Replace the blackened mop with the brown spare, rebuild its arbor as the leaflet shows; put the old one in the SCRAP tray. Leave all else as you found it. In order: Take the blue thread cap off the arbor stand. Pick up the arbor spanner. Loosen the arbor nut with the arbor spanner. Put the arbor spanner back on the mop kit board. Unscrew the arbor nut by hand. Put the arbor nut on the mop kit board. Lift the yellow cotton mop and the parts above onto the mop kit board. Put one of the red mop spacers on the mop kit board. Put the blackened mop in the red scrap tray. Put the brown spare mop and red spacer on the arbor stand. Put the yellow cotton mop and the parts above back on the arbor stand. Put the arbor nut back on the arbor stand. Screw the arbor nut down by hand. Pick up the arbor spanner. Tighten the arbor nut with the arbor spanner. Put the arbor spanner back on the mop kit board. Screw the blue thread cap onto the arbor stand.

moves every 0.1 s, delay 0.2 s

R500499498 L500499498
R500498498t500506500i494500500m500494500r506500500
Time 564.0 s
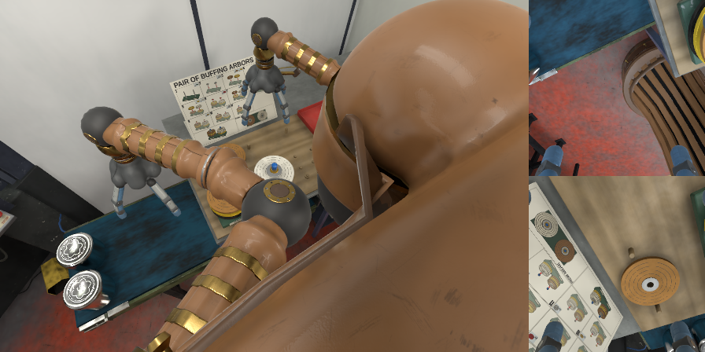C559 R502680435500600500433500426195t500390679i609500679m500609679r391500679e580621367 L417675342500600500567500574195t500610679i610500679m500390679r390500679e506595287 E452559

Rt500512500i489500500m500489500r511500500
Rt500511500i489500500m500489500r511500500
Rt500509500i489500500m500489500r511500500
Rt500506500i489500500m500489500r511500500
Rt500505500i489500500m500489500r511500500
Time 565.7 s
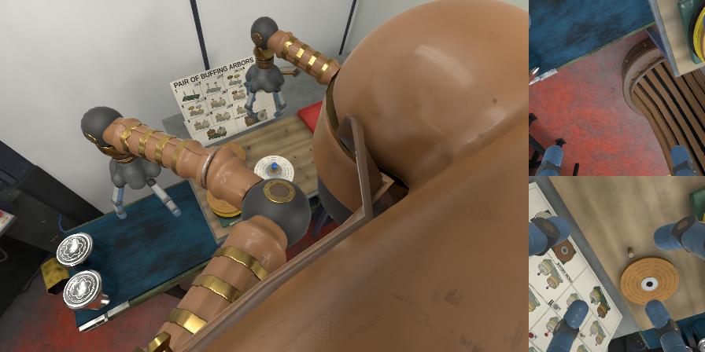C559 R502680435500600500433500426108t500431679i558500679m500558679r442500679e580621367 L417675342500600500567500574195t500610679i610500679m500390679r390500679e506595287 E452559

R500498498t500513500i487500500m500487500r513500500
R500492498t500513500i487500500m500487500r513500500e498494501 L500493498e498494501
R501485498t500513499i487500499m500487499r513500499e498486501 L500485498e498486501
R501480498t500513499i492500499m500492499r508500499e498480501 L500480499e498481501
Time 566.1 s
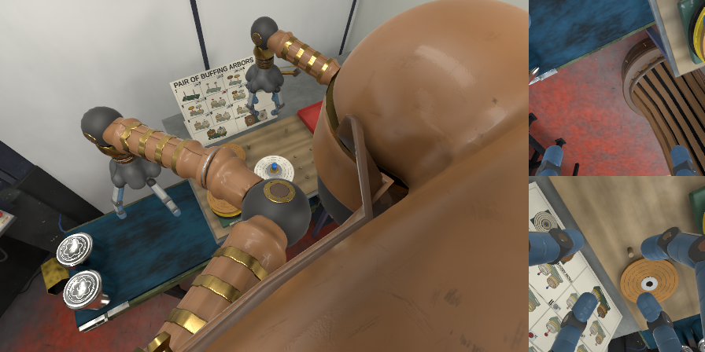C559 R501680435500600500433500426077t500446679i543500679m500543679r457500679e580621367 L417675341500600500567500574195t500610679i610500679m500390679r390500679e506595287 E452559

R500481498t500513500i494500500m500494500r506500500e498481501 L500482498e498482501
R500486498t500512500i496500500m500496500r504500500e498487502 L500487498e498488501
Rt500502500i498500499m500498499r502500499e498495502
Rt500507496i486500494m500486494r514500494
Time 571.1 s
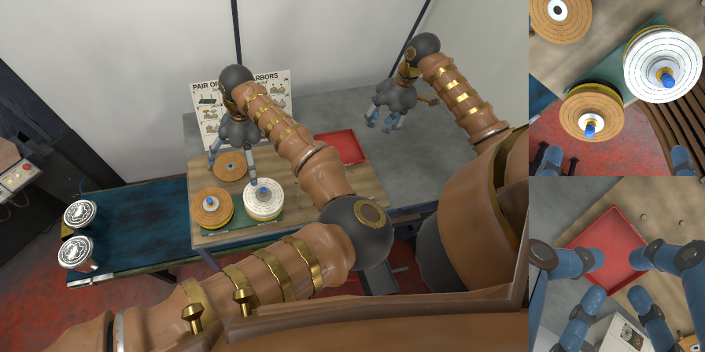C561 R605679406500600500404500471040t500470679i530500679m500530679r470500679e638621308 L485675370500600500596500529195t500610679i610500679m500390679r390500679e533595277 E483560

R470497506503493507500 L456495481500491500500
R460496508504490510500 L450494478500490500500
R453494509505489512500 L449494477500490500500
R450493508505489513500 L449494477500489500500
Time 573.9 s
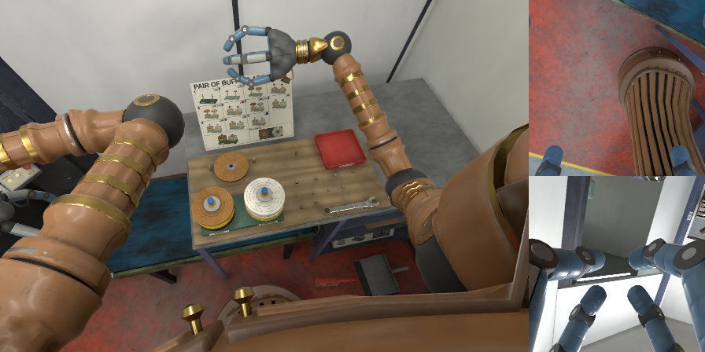C561 R476616410401511505490447416040t500470679i530500679m500530679r470500679e592649322 L351659293500600501512499599195t500610679i610500679m500390679r390500679e446597332 E483560

R457479513506515510500 L488499446500486500500
R459487514506518506500 L491499445499487500500
R463494513506519502500 L494498445499487501500e459494494
R470500509505517499500e485501503 L497498450499488501500e460483496
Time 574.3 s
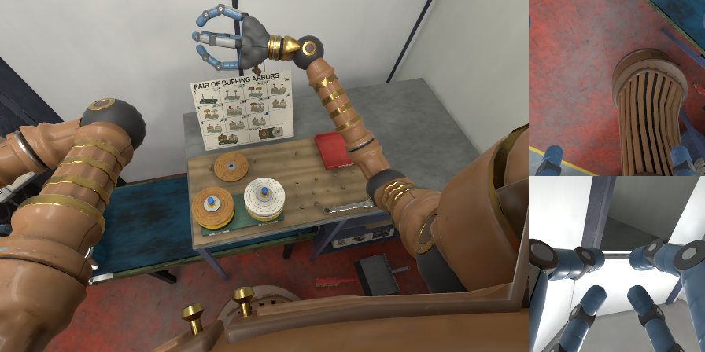C561 R458603416402493520486451414040t500470679i530500679m500530679r470500679e581652324 L344659270501600501490499600195t500610679i610500679m500390679r390500679e426599331 E483560

R476505505504514497500e486501503 L499499457499490500500e465488494
R480509504502513496500e482504500 L500499460499491500500
R480514502500513494500e473509494 L501499460499491500500
R482518501499512492500 L501499458500491500500
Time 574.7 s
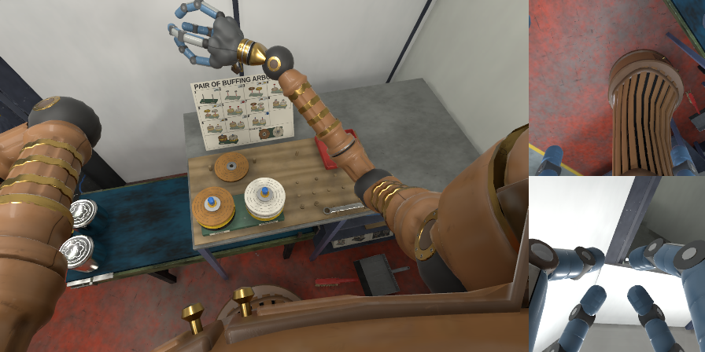C561 R444603422410492542465458416040t500470679i530500679m500530679r470500679e575653325 L343658248500600500473500596195t500610679i610500679m500390679r390500679e408595328 E483560

R483526497496511490500 L502499453500490500500
R484533493493511488500 L503500448499488500500
R487538488491510486500 L504500445499488500500
R491540484490508485500e482503494 L505499445500488500500
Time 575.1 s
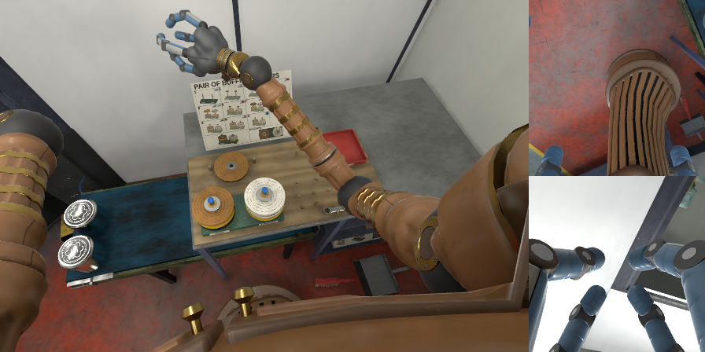C561 R436612423417503556448462424040t500470679i530500679m500530679r470500679e563658321 L343658230500600501459500591195t500610679i610500679m500390679r390500679e390596320 E483560

R495533485491505488500 L505498456500490500500
R499521490494502492500 L504498473499494500500
R501513494496501495500 L504499484499496500500
R501511495496501496500 L504499486499496501500
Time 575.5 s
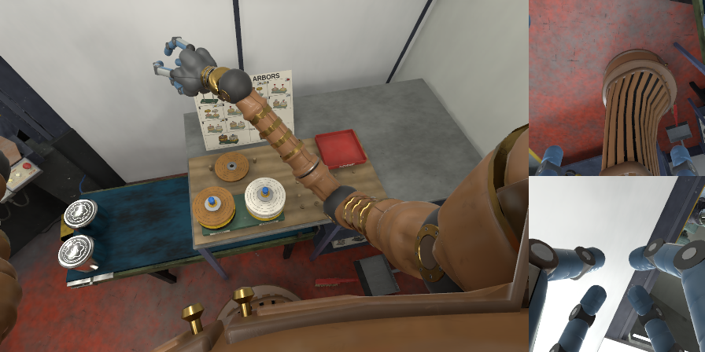C560 R431630418427528562432464436040t500470679i530500679m500530679r470500679e555661317 L345659207501600501443500582195t500610679i610500679m500390679r390500679e369598305 E483560

R500511493496501495500 L503499485499497501500
R499508492497500495500e502495509 L502499483500497500500
R497506491497500496500e518486525 L501499483500497500500
R500514488496500494500e527480532 L502499477500495500500
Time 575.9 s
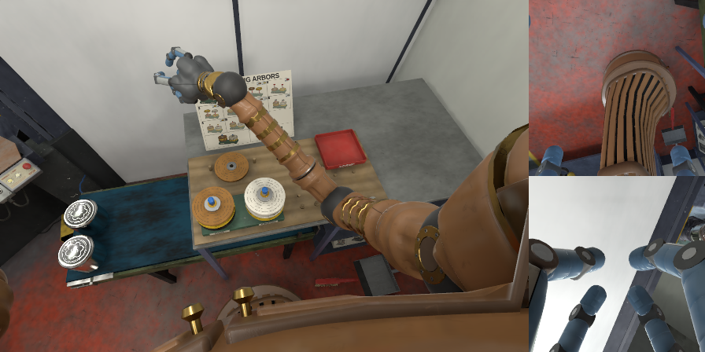C561 R431635415429535562429465438040t500470679i530500679m500530679r470500679e553661316 L345658201500600500439500579195t500610679i610500679m500390679r390500679e365598301 E483560

R504528480492499489500e516486521 L504499463500492500500
R504536472489498486500e501493510 L505499450500489500500
R502536466489497485500e495495507 L505500445500488500500
R503535463489497484500e495495507 L504500451499489500500
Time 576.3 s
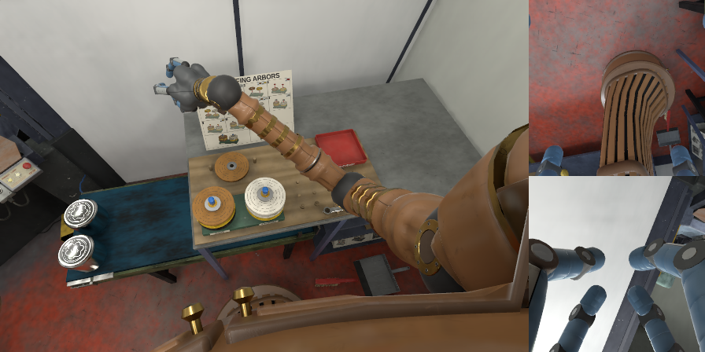C561 R430643409434546559426469441040t500470679i530500679m500530679r470500679e561656324 L345658190500600500433500574195t500610679i610500679m500390679r390500679e357598290 E483560

R506534462489496484500e494495507 L503499467499493501500
R508532463489495484500e494496507 L503499483499496501500
R511531464489494484500e494496507 L503498493
R513529462490493484500e494496506 L503498497
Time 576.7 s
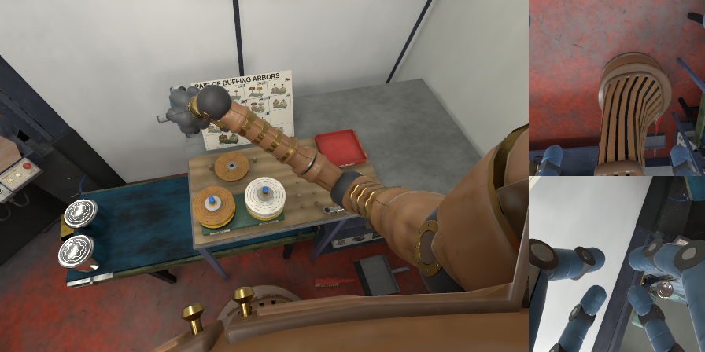C560 R432660395444568547422477442040t500470679i530500679m500530679r470500679e560655326 L347659171501600501422500562195t500610679i610500679m500390679r390500679e345598273 E483560

R514526460490493485500e494496506
R514523459490492485500e494495507
R515520459491491485500e499486518 L501500498
R516519460491490485500e506474531
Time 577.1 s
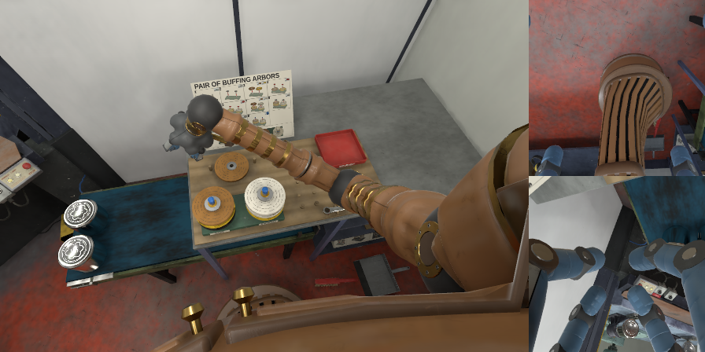C561 R437673377458585532423486438040t500470679i530500679m500530679r470500679e559655326 L347658168500600500421500561195t500610679i610500679m500390679r390500679e344598270 E483560

R519518463491490485500e507466539
R521516465491490485500e504463539
R521513466491490486500e499470530
R520510469492490487500e495475524
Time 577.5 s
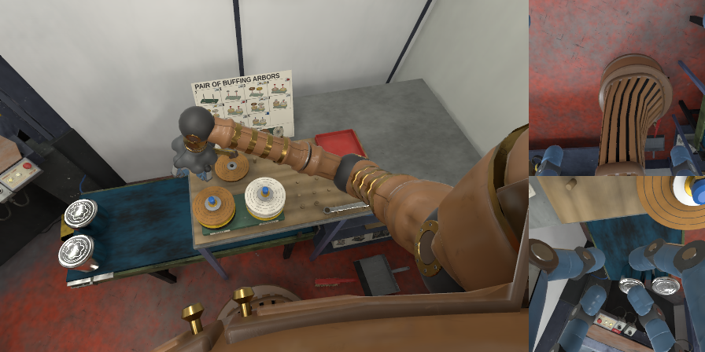C560 R445683360475595517430494429040t500470679i530500679m500530679r470500679e562646337 L347658168500600500421500561195t500610679i610500679m500390679r390500679e344599271 E483560

R517508473494491489500e494480519
R514505479495493491500e493486513
R511503484495494493500e493489509
R508502489496496495500e495489509
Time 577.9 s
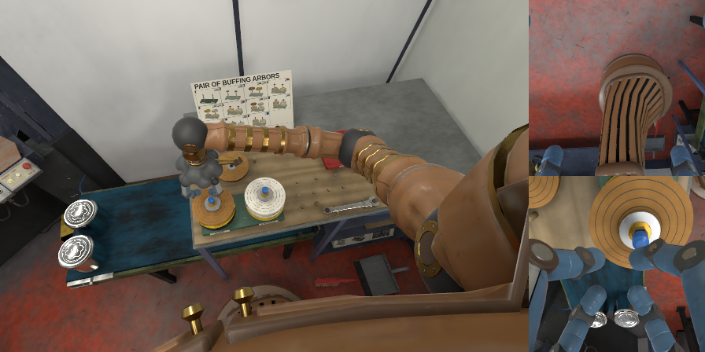C560 R453688346492600506440500420040t500470679i530500679m500530679r470500679e562635347 L347658168500600500421500561195t500610679i610500679m500390679r390500679e344599270 E483560

R505501494498498497500e496488509
R503500496e497490507
R502500498499499500500e498494504
hold
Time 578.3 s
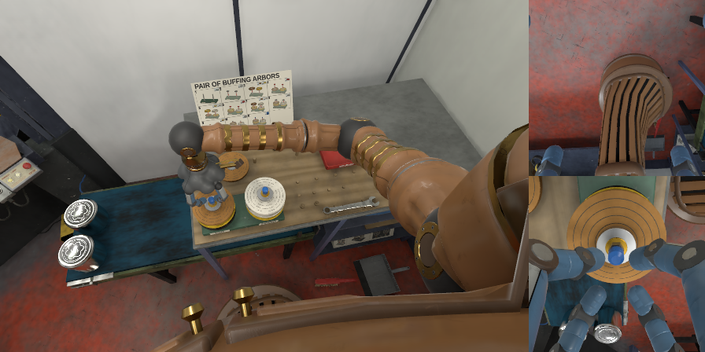C560 R457690342500600501444501417040t500470679i530500679m500530679r470500679e561631351 L347658168500600500421500561195t500610679i610500679m500390679r390500679e344599270 E483560

hold
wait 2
R502499499
R504499500 L503498499
R504500500
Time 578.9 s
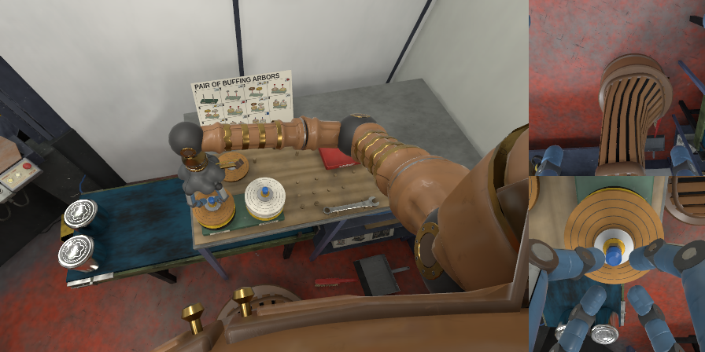C560 R457690341500600500445500416040t500470679i530500679m500530679r470500679e561630352 L347658168500600500421500561195t500610679i610500679m500390679r390500679e344599270 E483560

hold
hold
R497504501
R493511502
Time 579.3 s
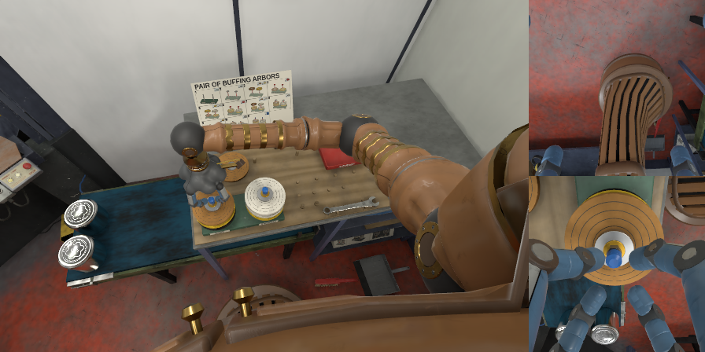C560 R458690342500600500445500416040t500470679i530500679m500530679r470500679e562630352 L347658168500600500421500561195t500610679i610500679m500390679r390500679e344598270 E483560

R494520502
R498526501
R501523500
R502515499
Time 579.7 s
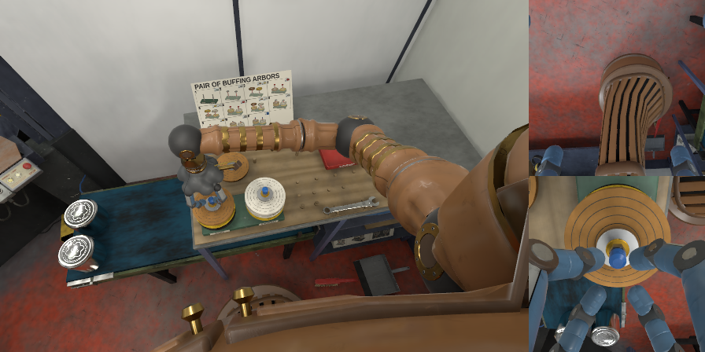C560 R455697343500600500445500416040t500470679i530500679m500530679r470500679e560632350 L347658168500600500421500561195t500610679i610500679m500390679r390500679e344599270 E483560

R502507499
R501503499
hold
hold
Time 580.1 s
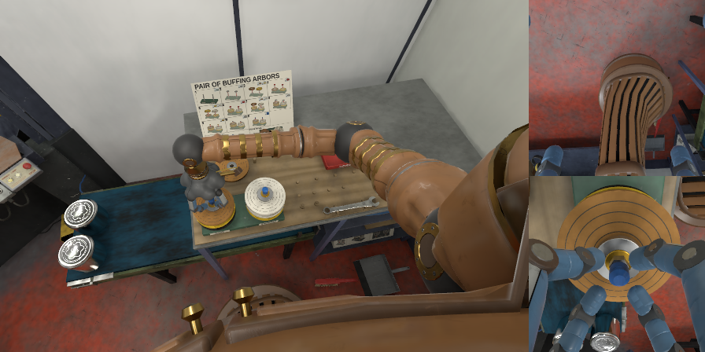C560 R455703343500600500445500416040t500470679i530500679m500530679r470500679e560633349 L347658168500600500421500561195t500610679i610500679m500390679r390500679e344598270 E483560

hold
Rt500503500i498500500m500498500r502500500
Rt500506500i496500500m500496500r504500500
hold
Rt500506500i495500500m500495500r505500500
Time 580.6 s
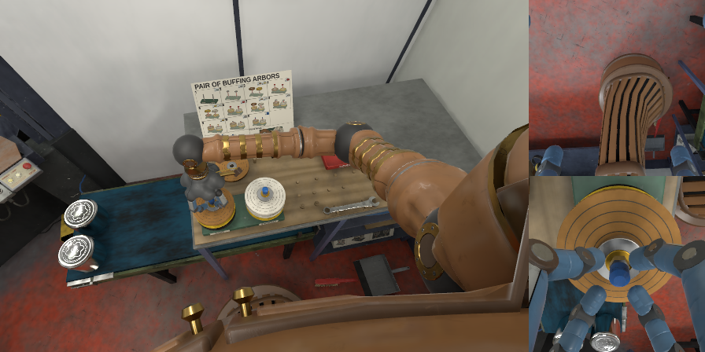C560 R455703343500600500445500416039t500471679i530500679m500530679r470500679e560633349 L347658168500600500421500561195t500610679i610500679m500390679r390500679e344599270 E483560

Rt500505500i495500500m500495500r505500500
Rt500505500m500495500r505500500
Rt500506500i495500500m500495500r505500500
Rt500506500i499500500m500495500r505500500
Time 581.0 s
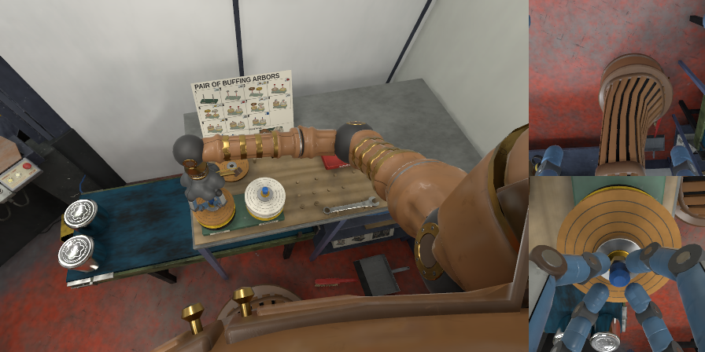C560 R455703343500600500445500416027t500478679i525500679m500525679r475500679e560633349 L347658168500600500421500561195t500610679i610500679m500390679r390500679e344599270 E483560

Rt500501500m500495500r505500500
Ri500500499m500495500r505500500
Rm500499500r505500500
Rt500500499m500500499r505500500
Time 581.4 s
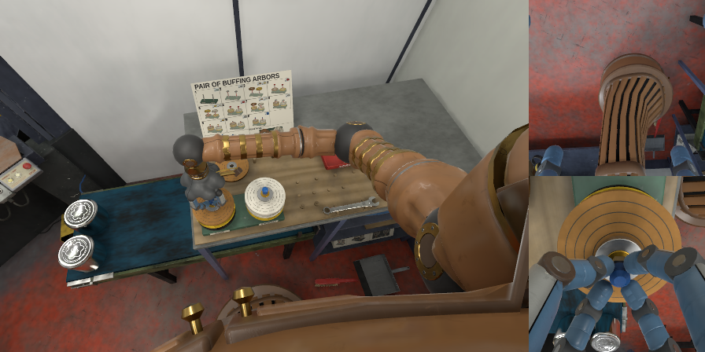C560 R455703343500600500445500416018t500482680i523500679m500520679r481500679e560633349 L347658168500600500421500561195t500610679i610500679m500390679r390500679e344599270 E483560

Rr506500500
Rt500503499m500497499r502500499
Rt500511495i487500494m500485493r513500492
Rt500517491i477500487m500476487r521500485
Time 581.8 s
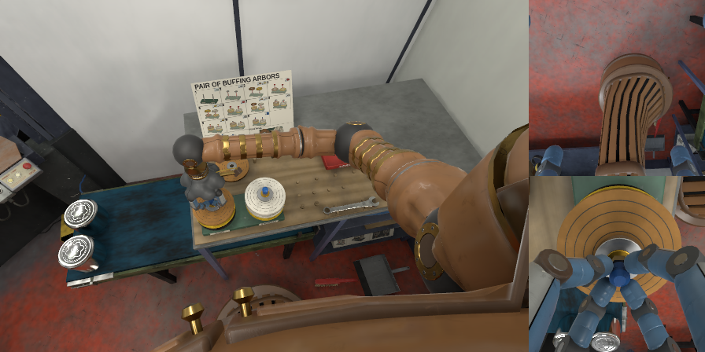C560 R455703343500600500445500416019t500481679i524500679m500519679r486500680e560633349 L347658168500600500421500561195t500610679i610500679m500390679r390500679e344599270 E483560

Ri477500487m500477486r522500485
hold
Rt500515491m501478487
Rr520500487
Rt500516491i477500487m501477486r522500486
Rt500519488i472500483m501472482r526500482
R502496499t500521486i470500480m501470479r529500479
R502492499
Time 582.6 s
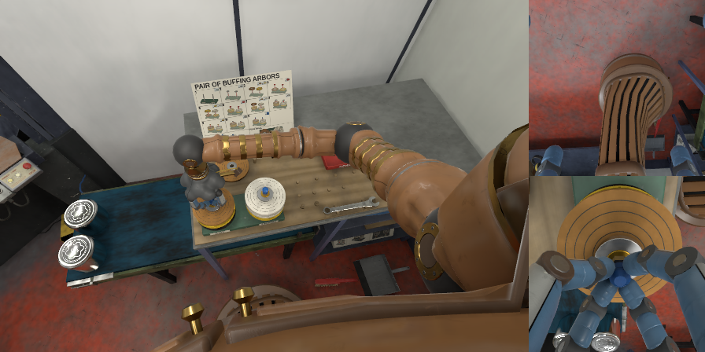C560 R455704343500600500445500416013t500484679i522500678m500516678r487500678e560633349 L347658168500600500421500561195t500610679i610500679m500390679r390500679e344598270 E483560

R502487499t500520487
R501485499t500515491i477499487m502477485r521499486
R500479501t500514492i479499488m502478486r519499487
R497475505i478499488m502478487
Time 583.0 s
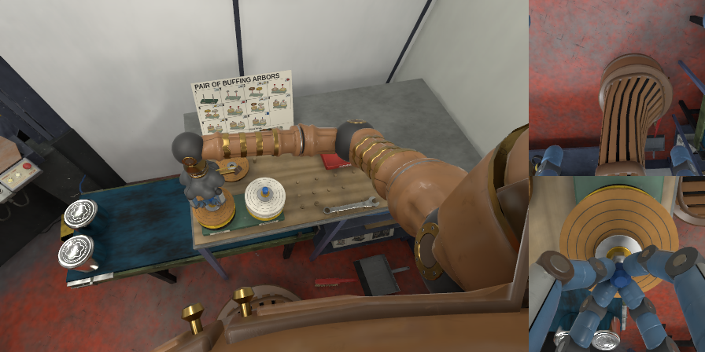C560 R455700343500600500445500416012t500484678i522500678m499516678r488500678e560632350 L347658168500600500421500561195t500610679i610500679m500390679r390500679e344598270 E483560

R490483514r519500488
R483494523
R477506533m502478487
R473514538t500515491i476500486m502477485r521500487
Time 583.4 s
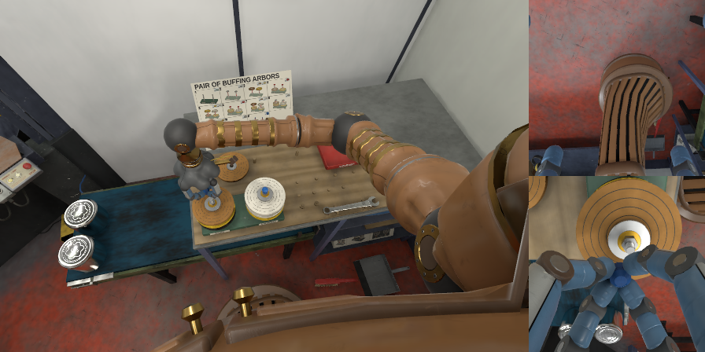C560 R452692347500600500445500416013t500484678i522500678m500516678r488500677e557629353 L347658168500600500421500561195t500610679i610500679m500390679r390500679e344599270 E483560

R472518539t500517490i473500484m502474483r524500485
R474520538t500519488i470500481m502471480r526500482
R478527533t500520487i469500480m502470479r527500481
R483536525
